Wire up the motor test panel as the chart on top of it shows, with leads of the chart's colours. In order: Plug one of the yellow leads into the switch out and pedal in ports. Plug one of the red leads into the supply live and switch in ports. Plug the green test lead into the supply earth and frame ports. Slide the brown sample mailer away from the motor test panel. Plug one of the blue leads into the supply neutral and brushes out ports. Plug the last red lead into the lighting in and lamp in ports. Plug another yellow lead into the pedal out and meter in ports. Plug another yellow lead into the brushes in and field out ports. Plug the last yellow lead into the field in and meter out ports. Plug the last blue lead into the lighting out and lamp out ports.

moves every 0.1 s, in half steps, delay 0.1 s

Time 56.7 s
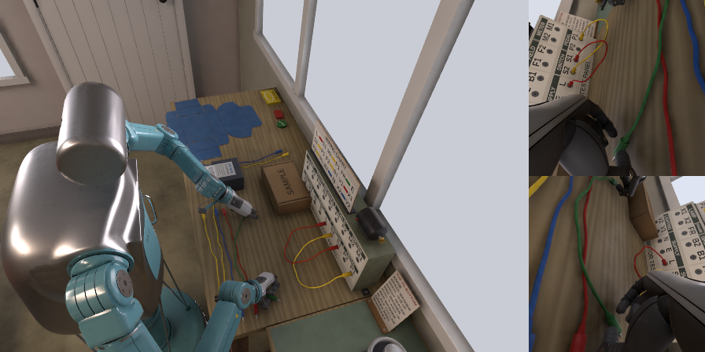C547 R514758366539591484541498591013t518527606i517567608m507543574e459710284 L490757447520591538410501544012t518472607i518433607m507457574e410705493

hold
L500504500500502500500t500501500
hold
hold
R500506500500502500500t500502500i500497500 L500506502t500498501i500502501
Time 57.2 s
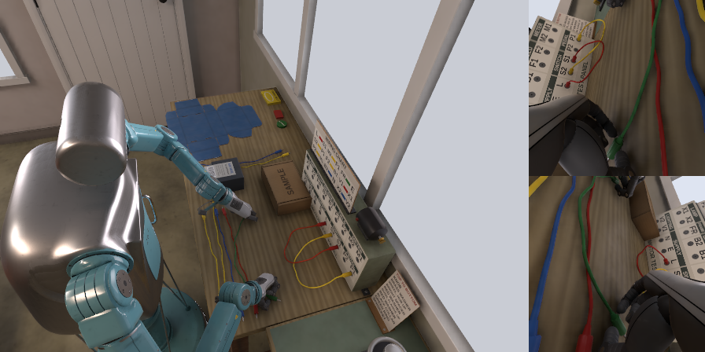C547 R514758366539591484541498591013t517527606i517567608m507543574e459711284 L490758447521590537411502545013t517473606i517433607m507457574e410705493

R500508500500504500500t500505500i500495500 L500508502t500496501i500504501
L500508502500500500500i500504501
Ri501495501 Lt501496500i501505500
R500508498 L499510502500500502500i500505500
Rt501502501i501496501 Li500505500
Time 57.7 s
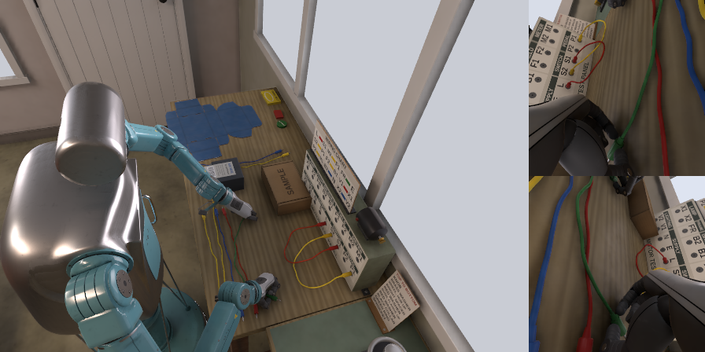C547 R514758366540590484543497590005t517532606i518561607m507543574e459711285 L491758447521590537411502546005t517468606i518439607m507457574e410705493

Ri500495500 Lt501498501
Rt500502500 Lt501498501i500504501
Rt501500500i500498500 Lt501497500i500504501
Rt501504498i501496498m500500499 Lt501499499i500501499
R499506496t502510495i502490495m500500497 L497506503t501493496i501506496m500500497
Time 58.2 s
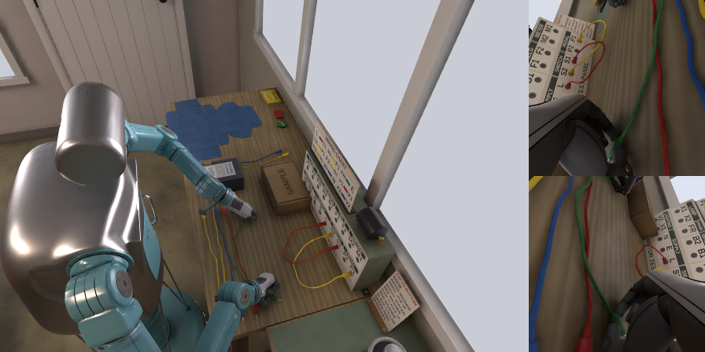C547 R514758366540590484543497590002t517534605i519558607m507543573e459711285 L491758447521590537411502546002t517466605i518442607m507457574e410705493

R499488496t502513494i502488494 L496488501t502488494i502511494
R498466500t501511495m500500497 L498462500500502500500m500500497
R501448518498492499500t501510495i502490495m500500497 L505438503500510498500t502490495i502510495m500500497
R499446537496484499500t500506497i501494497m500500497 L509432502500518500500t501494497i501506497m500500497e514456530
R500460556494476500500t500504499i501495498m500500497 L513438503502526500500t501496498i501505498m500500497
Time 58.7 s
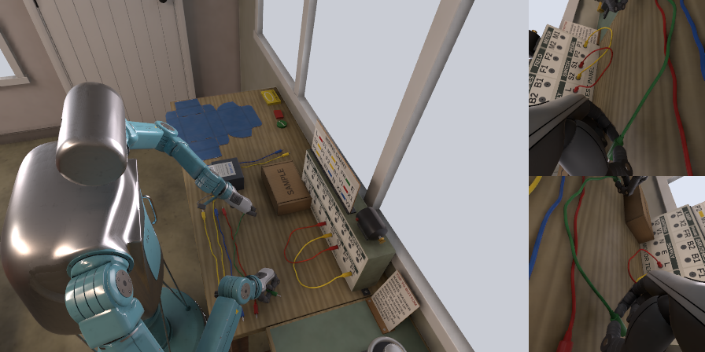C547 R514749370540590485538499593001t518535606i518557607m507544569e463710286 L491747447524590535414502552002t517466606i518442607m507457569e411699497

R500476566492470502500m500500497 L517446502502532500500m500500497
R500484572492468502500m500500497 L517452504500536502500m500500497
R500484572492468500500t500504498m500500497 L517454504500536502500i501504498m500500497
R498486573490468501500 L516456504500534500500
R498486573490468502500m500501498 L516456504500534500500m500499498
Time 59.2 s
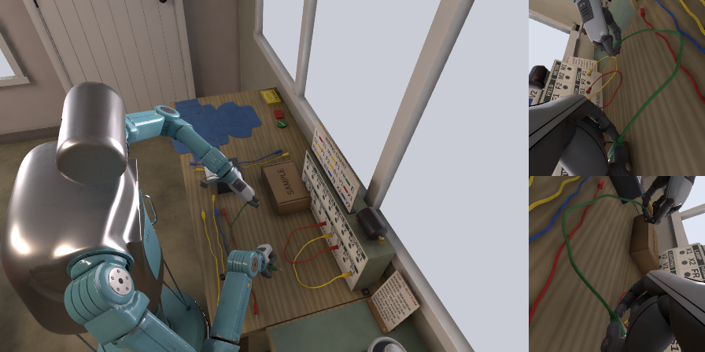C547 R513744388544589489510507599001t518534606i519557608m507544564e474709301 L496734447533590528434501575002t518466606i519442607m507457565e414687503

R500486574492468502500 L518454506500534502500m500499498
R500486572492468502500 L517454504502536501500
R499486570492468502500 L517456504502534500500m500499499
R499486568492470500500 L516458504500532500500i500505498
R500490556492476500500i501495497 L513466503500528502500i500504498
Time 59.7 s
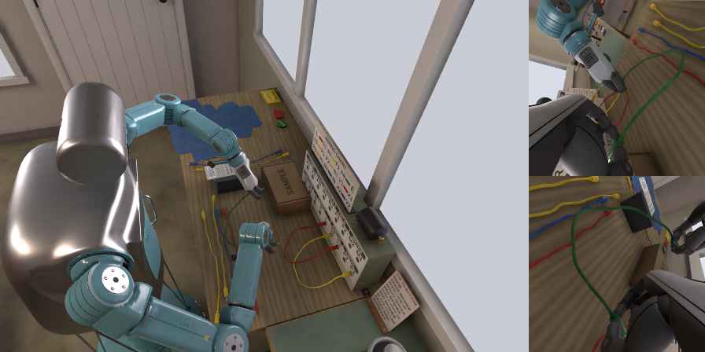C547 R513740409545589495479516597002t518534606i519557608m507545563e483704319 L501721448541590516463500593003t518466606i518442607m507455563e417677506

R500492539494482501500 L509476502500520502500
R501496520498490500500 L504486499500510500500t500496498
L502494500
hold
hold
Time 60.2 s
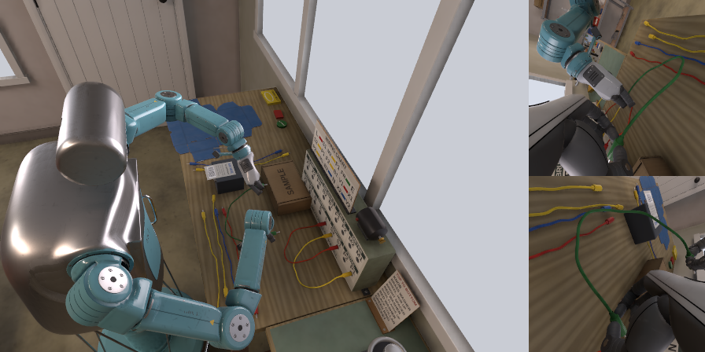C547 R513739413545589496473518595002t518534606i519557608m507545563e485702324 L502719448541590514469500595003t517466606i518442607m507455563e419675506

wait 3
B501500500
B508505500
R500500500 B520514500
B531523499
B536527499
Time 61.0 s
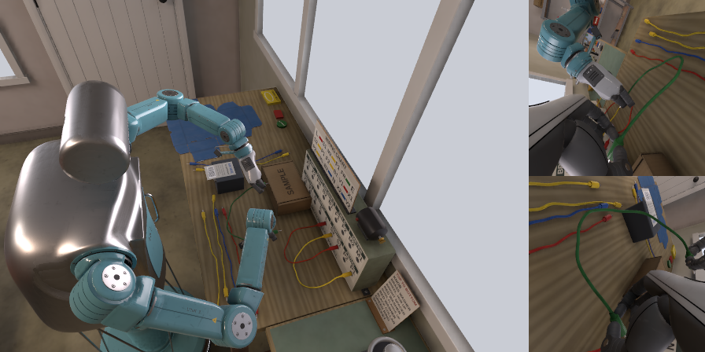C547 R519739420545589496473517595002t518534606i519557608m507545563e491702331 L508719455541590514469500595003t517466606i518442607m507455563e425675513

B534525500
B524517500
B510507500
hold
hold
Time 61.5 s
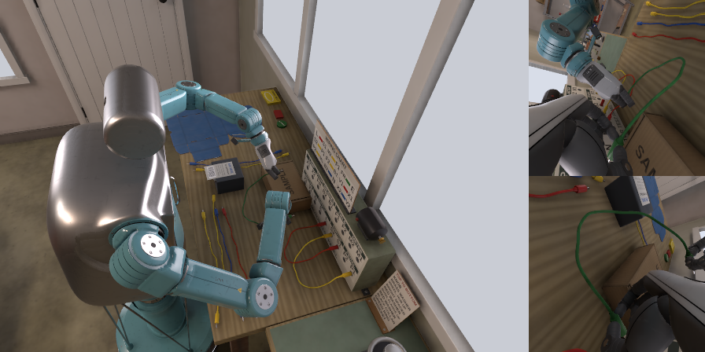C547 R527739431545589496473518595002t518534606i519557608m507545563e499702342 L516719466541590514469500595003t517466606i518442607m507455563e433675524

Li501506497
hold
hold
hold
R524504506 L516500504
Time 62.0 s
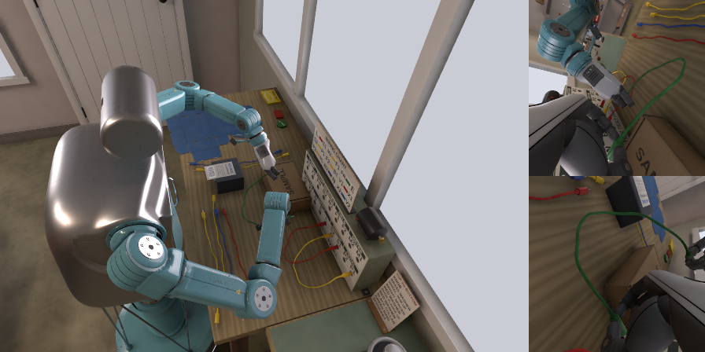C547 R526739430545589496473518595002t518534606i519557608m507545563e498702341 L516719466541590514469500595002t517466606i518442607m507455563e432675524

R553510513 L533500510
R578510522 L549500514
R585508526 L553500515
R574508523t500505498i501493496 L547500513
R555512515t500507497 L535500510t500494498i501506497
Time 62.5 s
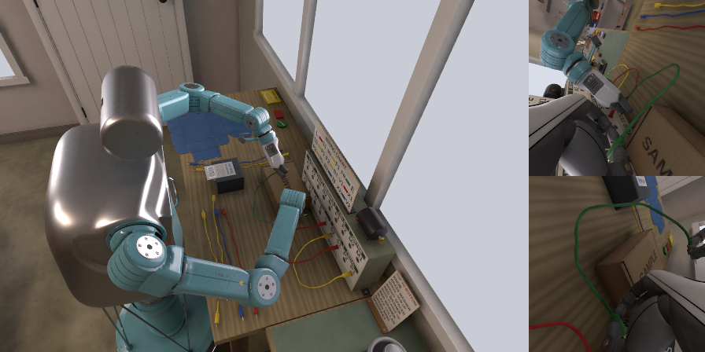C547 R543742435545589496473518595002t518534606i519557608m507545563e502697351 L526719469541590514469500595002t517466606i518442607m507455563e440676520

R531508507t501508497i502491495 L520500505t500496498
Rt501509496i502490494
Rt500505498i501494496
Rt500503498i501495497m500501499
hold
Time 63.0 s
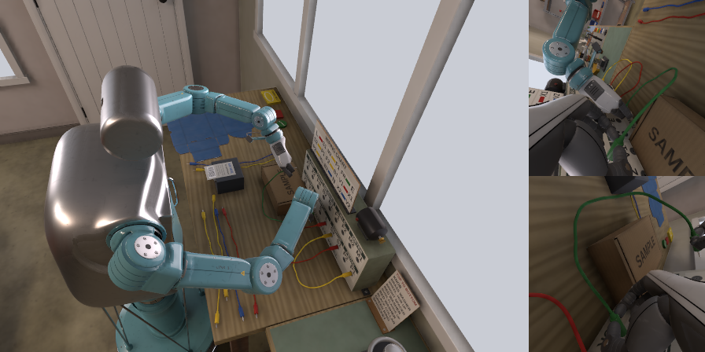C547 R548743437545589496473518595002t517534606i518557607m507545563e502695354 L529719470541590514469500595002t517466606i518443607m507455563e441676519

R504502501498496507500
R507500502497492511500
R509498504499492511500
R509500504500494506500
R509500504
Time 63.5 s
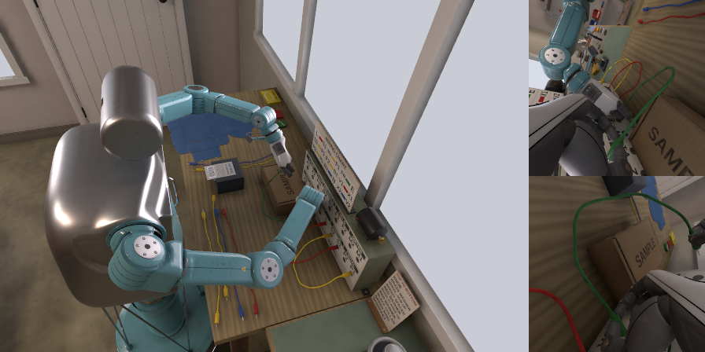C547 R550743437539592497467517593002t517534606i519557608m507546562e503692358 L529719470541590514469500595002t517466606i518443607m507455563e441676519

R509500502
R511500501
R511500503
R511500503
R511500503
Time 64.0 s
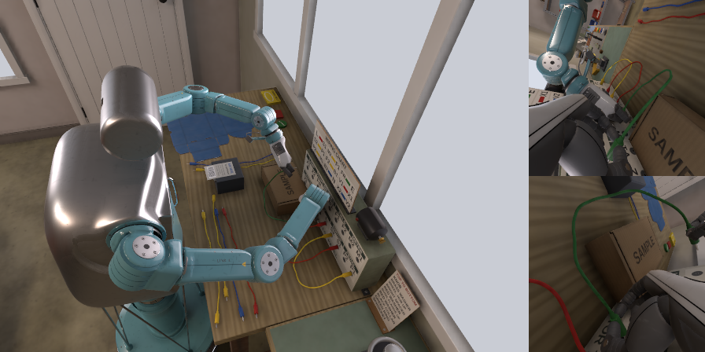C547 R552743438539592497467517593002t518534606i519557607m507546562e503691361 L529719470541590514469500595002t517466606i518443607m507455563e441676519

Rt499505498i501494496
Rt499506498i501493496
Rt500507497i502492495
Rt500508497i502491495
Rt500511495i502488493m500499501
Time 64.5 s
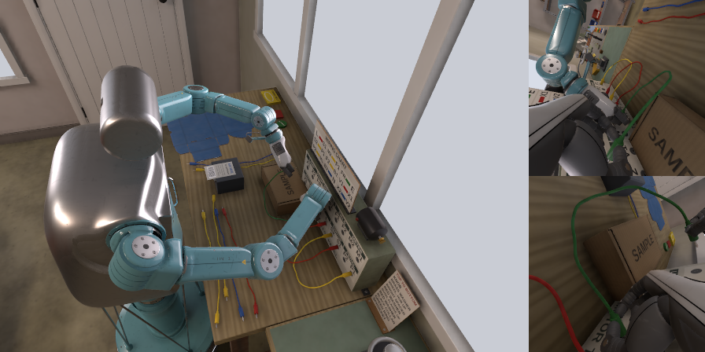C547 R553743438539592497467517593002t518534606i519557607m507546562e503690361 L529719470541590514469500595002t517466606i518443607m507455563e441676519

R506500499t501517491i503484489
R508498498
R509498502t501519490i500484489
R515496502t502518491
R519496503
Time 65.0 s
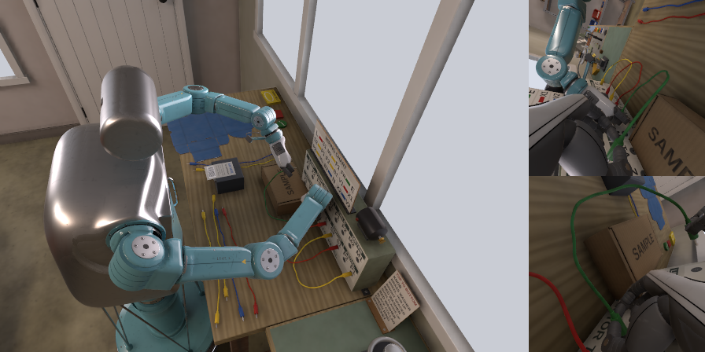C547 R554743438539592497467517593000t518535605i519556608m507545563e503690363 L529719470541590514469500595002t517466606i518443607m507455563e441676519

R519496501
R520494499
R522494497
hold
hold
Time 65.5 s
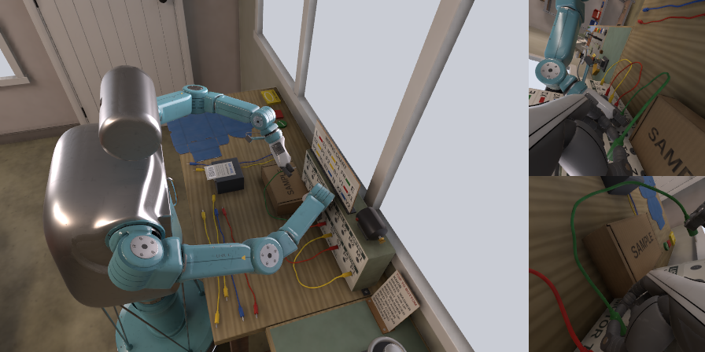C547 R555743438538592497466517593000t519536605i519557608m507545563e503689364 L529719470542590514469500595002t517466606i518443607m507455563e441676519

R516496498t500509496i502490495
R512496497t500499500i500499500
R508498498500500500500i500501500
R502502500t499498500
R494498500t499497501i499501499
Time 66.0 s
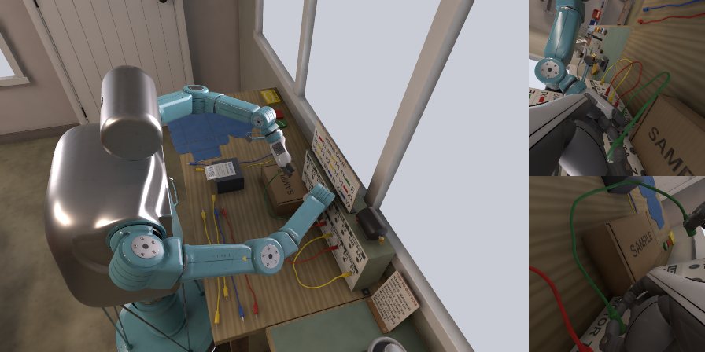C547 R555743439539592497466517593003t519534605i519559608m507545563e503689364 L529719470541590514469500595002t517466606i518443607m507455563e441676519

R487492499500500502500i499502499
R479474499t500497500i500502499
R472454497t500499499i500503500m500500502 Lt499496499
R464436480502508500500t499500500m500499506
R459426461504520499500m500498507
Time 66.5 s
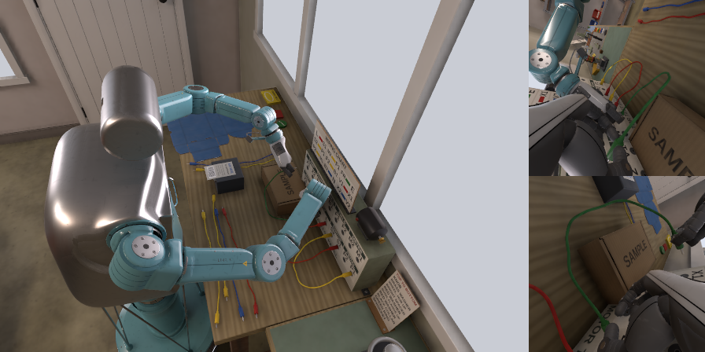C547 R548732436539592497470516594007t519531606i518563608m507544567e505690356 L529719470541590514469500595003t516466606i518443607m507455563e441676519

R460428440504530501500t499500501m499499507
R465432428506534500500m499500505
R468436423508536498500
R468438423508538498500m500501502e497496422 L501500498
R468438423506538500500 L509500479
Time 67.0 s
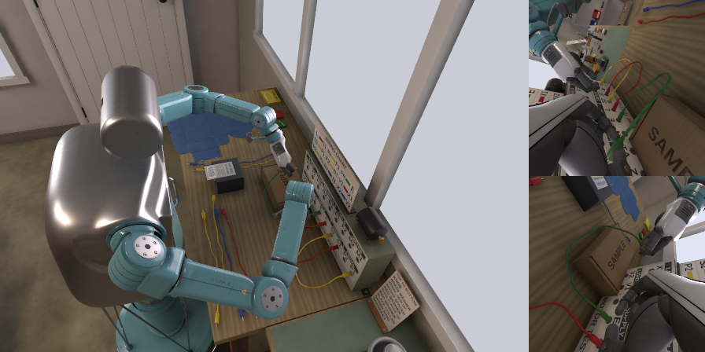C547 R540716419539592492498510599007t518531607i518563608m506543573e505692335 L529719470541590514469500595003t516466606i518443607m507455563e441676519

R470438421506538500500 L518500458
R470440421508538500500 L529502435500502500500
R470444423508538500500 L536502423
R471462425506538499500 L542504421
R472482431506536499500 L543506432e553500449
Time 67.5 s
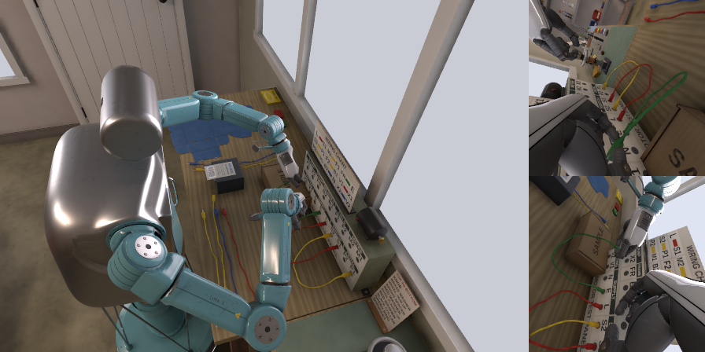C547 R531701396535592485535502594007t518531607i518563608m506544574e503689319 L539720452541590513470500595003t516466606i518443607m507455563e453678509

R478508444506530500500 L541510459498500500500
R484526461504522501500 L538510486
R493522481500512500500 L525508500
R497508495
hold
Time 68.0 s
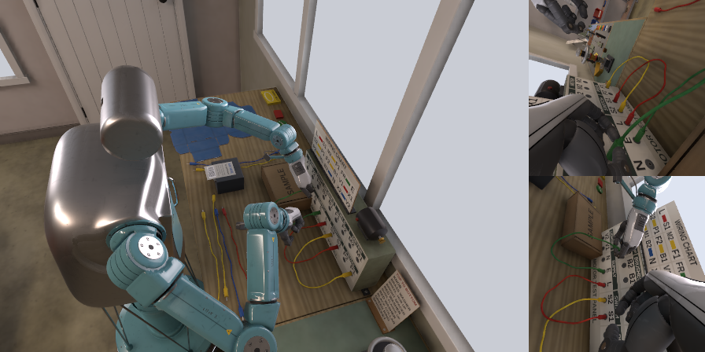C547 R528705389533593483547500588007t518531607i518563608m506544574e498692312 L545722448541590512470500595003t516466606i518443607m507455563e460678502

R500500500 Lt501496499
hold
hold
L500500502500500502500
L502498501500498506500
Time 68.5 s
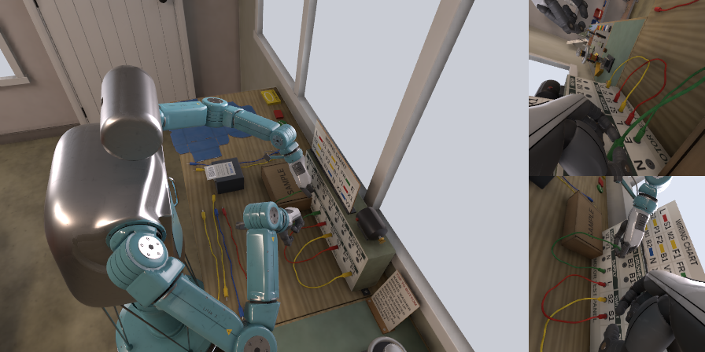C547 R528705389533593482547500588007t518531607i518563608m506544574e498692312 L545722449541591513470500595003t516466607i518443607m507455563e460678502

L507498502498496507500
L509498502
L509500504
L509500504
L509500504
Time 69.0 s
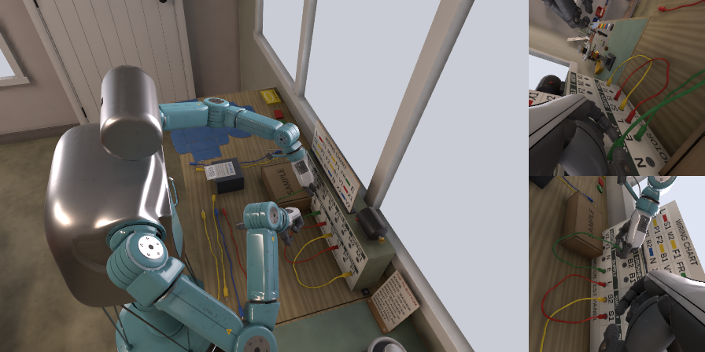C547 R528705389533593482547500588007t518531607i518563608m506544574e498692312 L547722449538592512468500595003t516466607i518443607m507455563e461678501

L509500502
L511500501
L511500503t501494498
L509500504t501493497i501507496
Lt501492496
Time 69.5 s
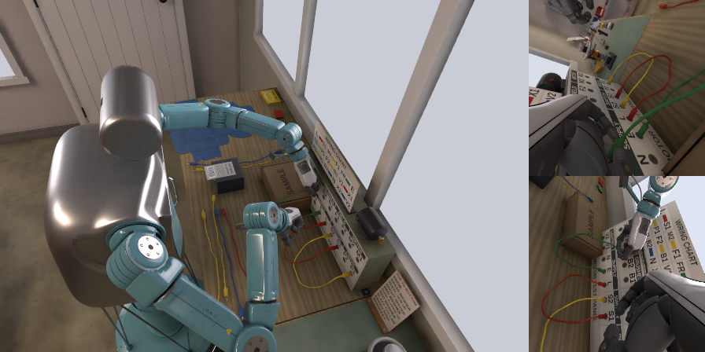C547 R528705389533593482547500588007t518531607i518563608m506544574e498692312 L549722450538592512469500595002t517466607i518443607m507455563e463678499

L500500500t501491496i502509494
Lt501490496i502510494
hold
hold
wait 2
L503498505500500502500t501492496i502509494
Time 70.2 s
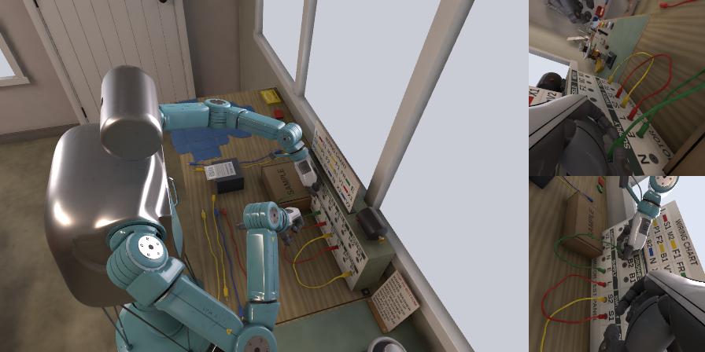C547 R528705389533593482547500588007t518531607i518563608m506544574e498692312 L549722450538592512468500595002t517466606i518443607m507455563e463678499

L506498509t501493497i502508495
L511498510t501491496i502509494
L515498511500500500500t501489495i502511493
L519498512t501487494i502513492
L519498512t501486493i503515490
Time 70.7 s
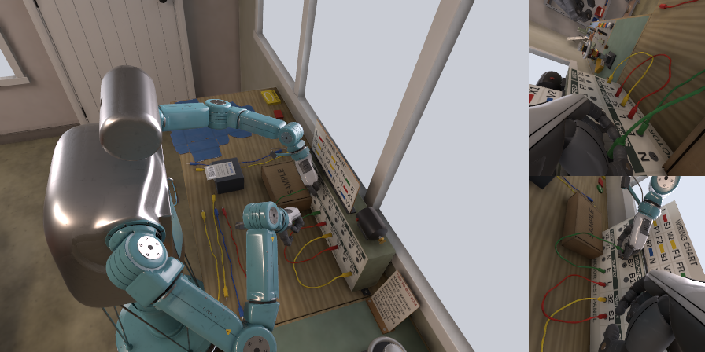C547 R528704389533593482547500588007t518531607i518563608m506544574e498692312 L550721450536592512469500595002t519465606i519442607m507455563e464677498

L518498514t500484492i503516489
L514498515t500483491i504518487
L512498515
hold
Lt501482489i504517489
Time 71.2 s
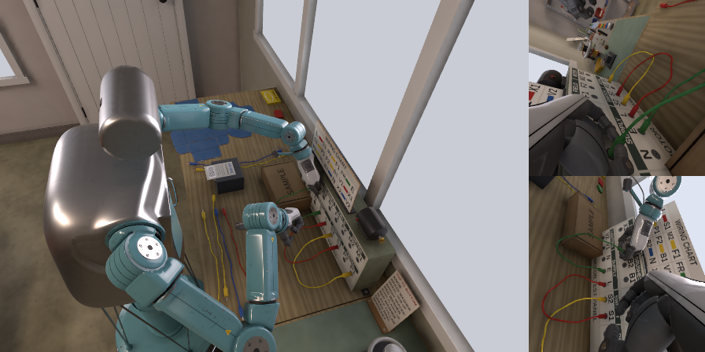C547 R528704389533593482547500588007t518531607i518563608m506544574e498692312 L551721451536592512470500595002t519465606i518442608m507455563e464677497

hold
Lt501486492i503514492
L509500512t500496498i501505498
L507500511500498500500t499501500i500501500
L504500507t499502501i500499500
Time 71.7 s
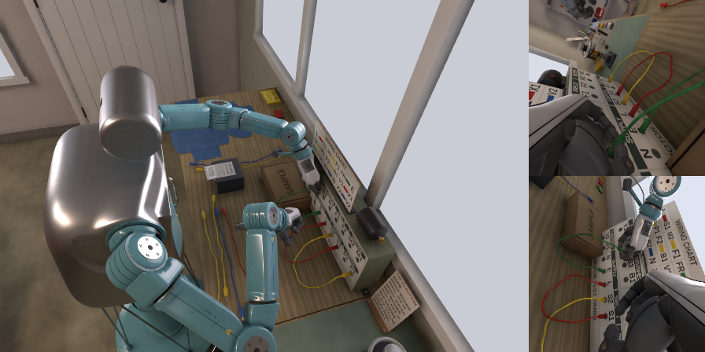C547 R528704389533593482547500588007t518531607i518563608m506544574e498692312 L551721451536592512469500595002t520464605i518441608m507455563e464677497

L500500502500500502500t499503501i500499500
L496496499t500504501i500499499
L491488496t499506500i499494499m500501502
L482472494i499493499m500501505
L473458492i499495500m500500506
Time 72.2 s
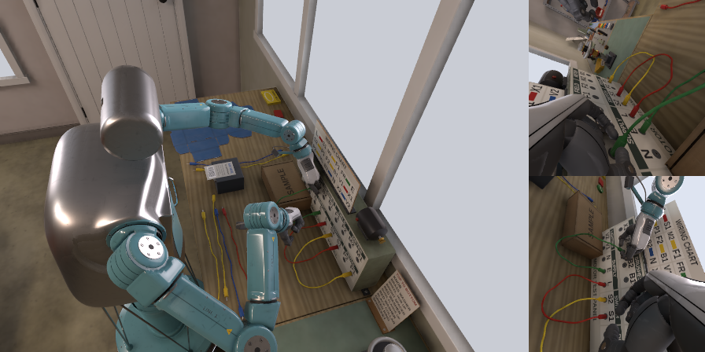C547 R528705389533593482547500588007t518531607i518563608m506544574e498692312 L550719451536593512469499595011t519471606i517435607m507456565e464676499

L468458502496488501500t499502500i500499500m500500506
L469470514493476504500m500500506
L473490523491468504500m499501505
L480508528491464504500
L483516529491464506500m500500501
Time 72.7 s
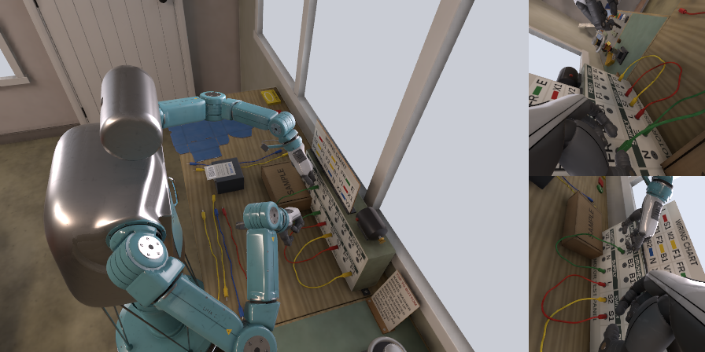C547 R528705389533593482547500588007t518531607i518563608m506544574e498692312 L542713454531594514450504586013t518473606i517433607m506457574e457675507

L485518531491464506500
L485518531491464504500
L485518531491462504500e476506520
L485518531491462506500
L485518531491464506500
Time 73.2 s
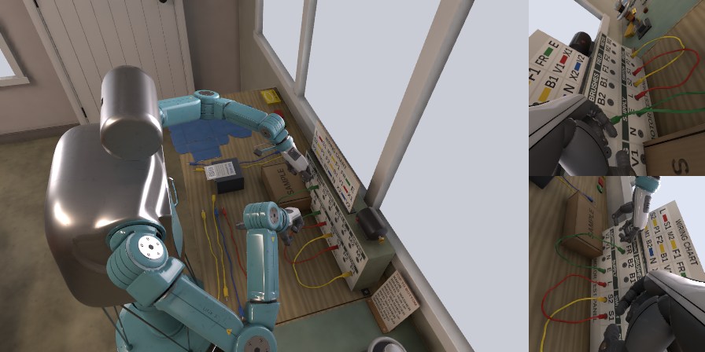C547 R528705389533593482547500588007t518531607i518563608m506544574e498692312 L538718462521597515424507564013t518473606i517433607m506456574e451677512

L486518533491464504500
L486518533491464504500
L486518533491464504500
L485520531491464504500
L485518531491462504500
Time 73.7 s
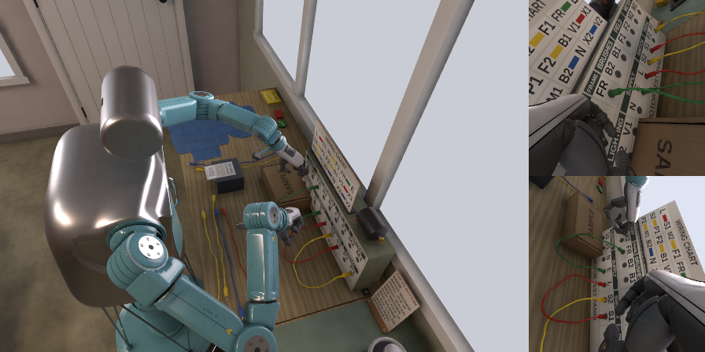C547 R528705389533593482547500588007t518531607i518563608m506544574e498692312 L533723471513598512407508535013t518473606i517433607m506456574e445681515

L484518533491462506500
L483518531491464506500
L486518533491464504500
L486520533491464504500
L486518533491464504500
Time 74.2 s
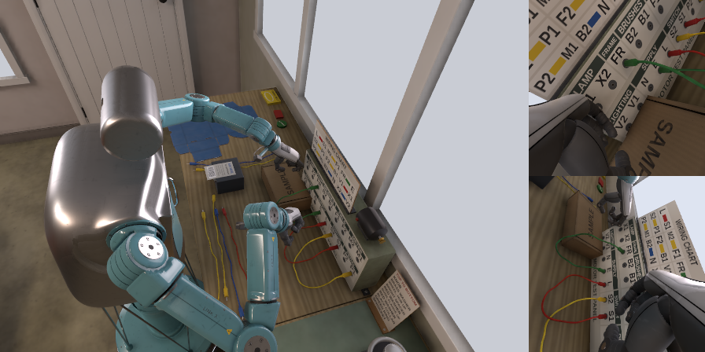C547 R528705389533593482547500588007t518531607i518563608m506544574e498692312 L529728479505600506400505501013t518473606i517433607m506456574e440684516

L485518531491464504500
L485516531491466506500e491502504
L486516526493472506500e493500504
L490510519497478503500
L496506509498488500500
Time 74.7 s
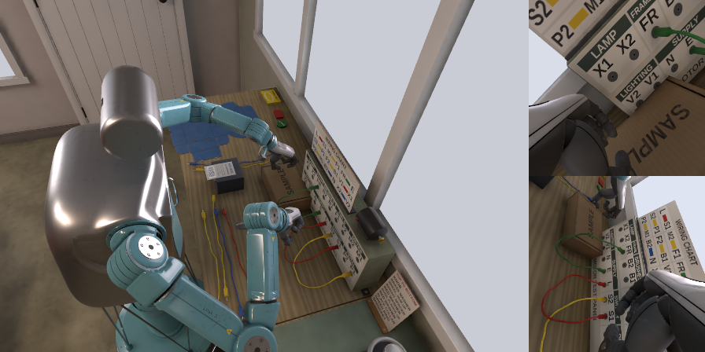C547 R528705389533593482547500588007t518531607i518563608m506544574e498692312 L525732486500600500404500473013t518473606i517433607m506456574e438686517

hold
L500500500
hold
Li500500501
Lt500504505i499492504m499499505
Lt500522515i499472509m498490522
Lt499544512i501459506m498456539
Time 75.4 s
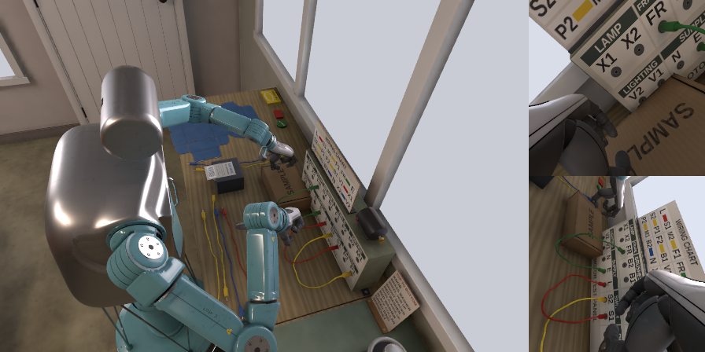C547 R528705389533593482547500588007t518531607i518563608m506544574e498692312 L525732486500600500404500472019t518475609i517428611m506456578e438686517

Lt497555496i504456498m498423529
Lt497540487i505464490m499426508
Lt498521486m501456493
hold
Lt500502497m501496498
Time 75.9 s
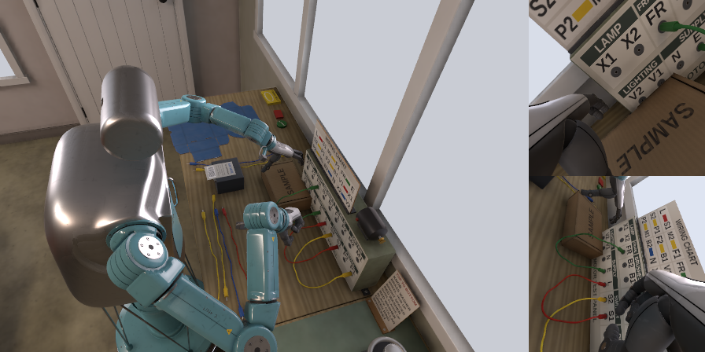C547 R528705389533593482547500588007t518531607i518563608m506544574e498692312 L525732486500600500404500472096t515536607i521371607m504371609e438686517

L500504500
L500522500
L502542500500498502500
L502552500
L502550501
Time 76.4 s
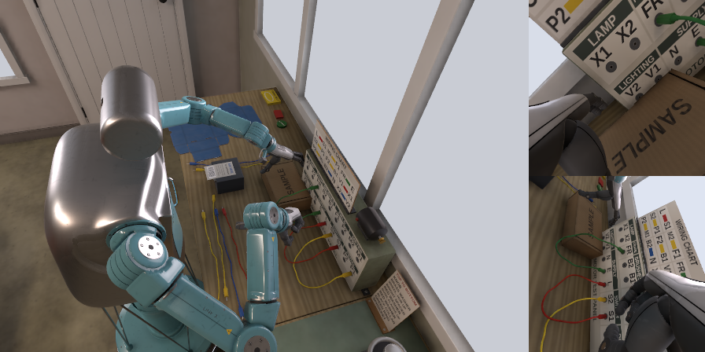C547 R528705389533593482547500588007t518531607i518563608m506544574e498692312 L525738486499600500404499471096t515536606i521370607m504370608e438689516

L500540500
L502528500
L500516500
hold
hold
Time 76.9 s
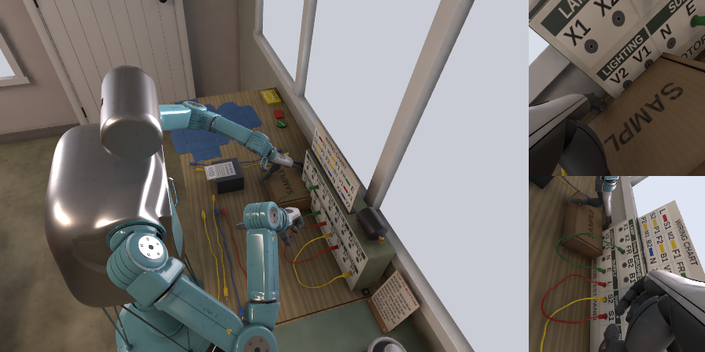C547 R528705389533593482547500588007t518531607i518563608m506544574e498692312 L525745486499600500404499471096t515537606i521370607m504370608e437691514

Lt500495506i500506505m500506505
Lt500488510i500511509m500511509
Lt500492507i500512509m500512509
Lt500500499i500505504m500509507
Lt500498500i500501499m500498497
Lt500496502i500501499
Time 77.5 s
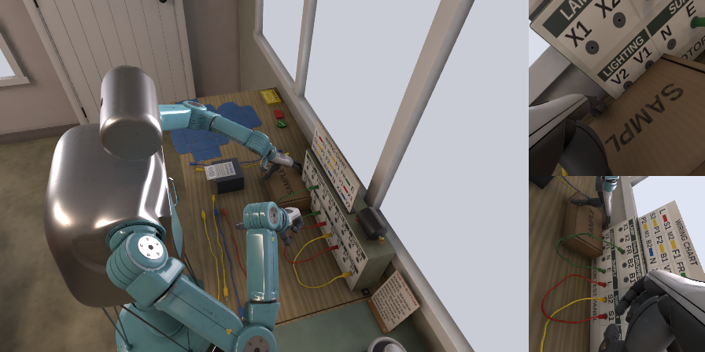C547 R528705389533593482547500588007t518531607i518563608m506544574e498692312 L525745486500600500404500471096t515535608i521377613m504379617e437691514

Lt500494504
Lm500500499
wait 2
L498502500
L494502500
L489502499
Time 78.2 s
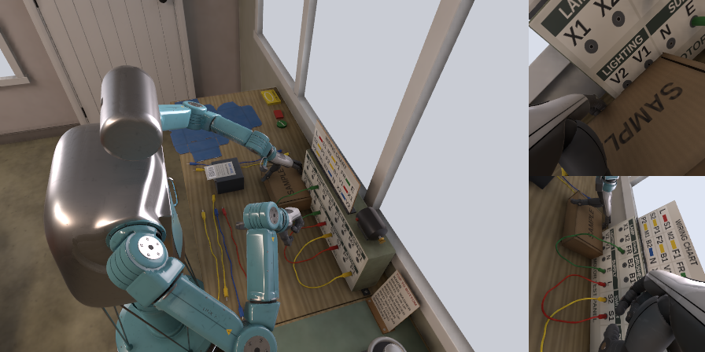C547 R528705389533593482547500588007t518531607i518563608m506544574e498692312 L525745486499600500404499471096t515533610i521376611m504376613e437691514

L487502497
L489502499
Lt500498501i500503502m500501501
hold
hold
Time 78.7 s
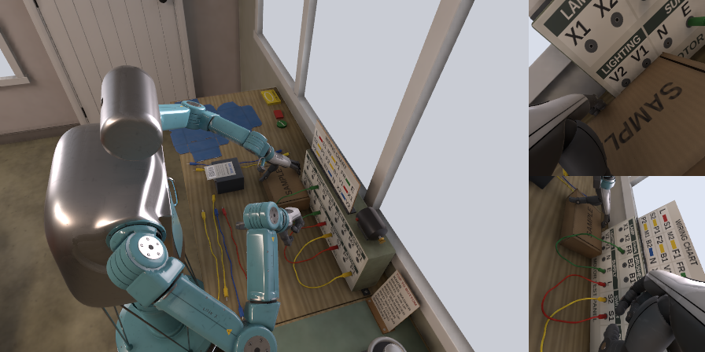C547 R528705389533593482547500588007t518531607i518563608m506544574e498692312 L523745486499600500404499471096t515533610i521375611m504376613e436691515

L483504496
L467504492
L460502489
L460502489e475496515
L460504489e475494515
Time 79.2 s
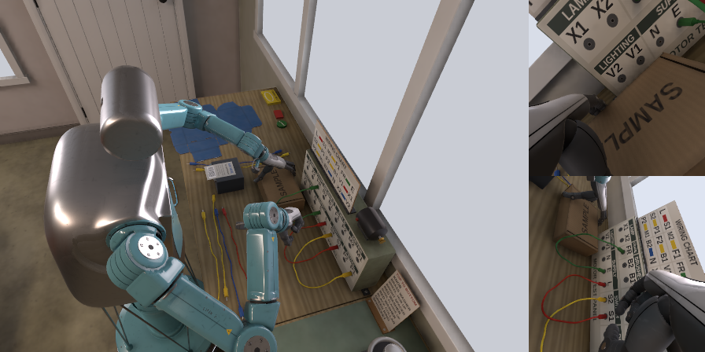C547 R528705389533593482547500588007t518531607i518563608m506544574e498692312 L516745483499600500404499471096t515533609i521375611m504376613e431691517

L458504488
L458504488
L465502490
L478504495
L489504499
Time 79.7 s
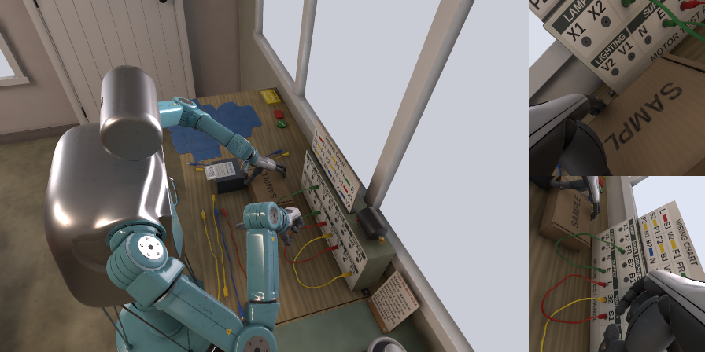C547 R528705389533593482547500588007t518531607i518563608m506544574e498692312 L507745481499600500404499471096t515533609i521375611m504376613e426691519

hold
hold
L498500500i499502501
L498496500t500499500i500501500
L498484500t500501500i500499500m500499500
L498468500t500502499i500498499m500498499
